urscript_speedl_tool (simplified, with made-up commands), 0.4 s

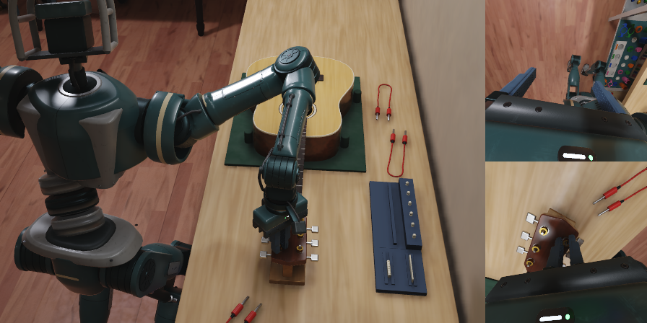R 57 1007 907, 0 100 0, -81 0 -58, 12. L -590 775 1560, 0 100 0, 96 0 -28, 110. Base. Camera 1119, -2 65 76, 100 2 0

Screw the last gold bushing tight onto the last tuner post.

right: speedl(in_tool([-0.002, 0.005, 0.000, -0.01, 0.00, 2.06]), a=5)
right: rq_move(255)
left: speedl(in_tool([0.000, 0.000, 0.000, 0.00, 0.00, 0.00]), a=5)
left: rq_move(0)
set_base([0.000, 0.000, 0.000])
